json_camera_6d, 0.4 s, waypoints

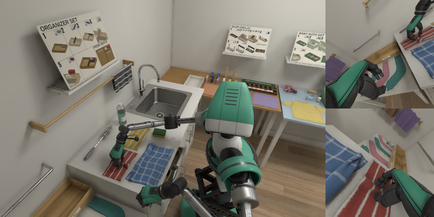R -272 349 1222, -1 81 59, -38 54 -75, 19, tips 15 31 124, 24 65 125, 6 66 125, -9 40 66, -22 39 59. L -72 429 885, -18 78 60, 98 21 1, 23, tips 15 -28 124, 24 -66 126, 6 -66 125, -10 -40 66, -21 -39 60. Base. Camera 1164, 1 -81 -59
{"right": {"position": [-0.272, 0.349, 1.222], "rotation": [0.925, 0.228, -0.303, -0.379, 0.543, -0.749], "gripper": 0.019, "thumb": [0.015, 0.031, 0.124], "index": [0.024, 0.065, 0.125], "middle": [0.006, 0.066, 0.125], "ring": [-0.009, 0.040, 0.066], "little": [-0.022, 0.039, 0.059]}, "left": {"position": [-0.072, 0.429, 0.885], "rotation": [0.118, -0.587, 0.801, 0.977, 0.213, 0.012], "gripper": 0.023, "thumb": [0.015, -0.028, 0.124], "index": [0.024, -0.066, 0.126], "middle": [0.006, -0.066, 0.125], "ring": [-0.010, -0.040, 0.066], "little": [-0.021, -0.039, 0.060]}, "base": [0.000, 0.000, 0.000]}

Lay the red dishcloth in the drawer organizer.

{"right": {"position": [-0.272, 0.352, 1.225], "rotation": [0.925, 0.226, -0.305, -0.379, 0.549, -0.745], "gripper": 0.000, "thumb": [0.017, 0.046, 0.119], "index": [0.022, 0.058, 0.123], "middle": [0.006, 0.057, 0.122], "ring": [-0.010, 0.040, 0.061], "little": [-0.021, 0.040, 0.056]}, "left": {"position": [-0.073, 0.429, 0.886], "rotation": [0.118, -0.587, 0.801, 0.977, 0.212, 0.011], "gripper": 0.023, "thumb": [0.015, -0.028, 0.124], "index": [0.024, -0.066, 0.126], "middle": [0.006, -0.066, 0.125], "ring": [-0.010, -0.041, 0.066], "little": [-0.021, -0.039, 0.060]}, "base": [0.000, 0.000, 0.000]}
